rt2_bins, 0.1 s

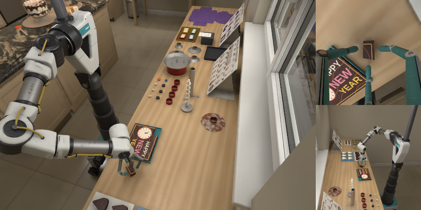R 369 -363 36, 0 0 -100, -95 -30 0, 61, tips 0 -37 199, 32 18 200, -32 19 200. Base. Camera 703 -763 1002, -25 65 -72, 95 31 -5

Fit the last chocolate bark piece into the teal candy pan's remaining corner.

0 128 127 124 128 128 128 180 128 128 128 128 128 128 128 128 128 128 128 128
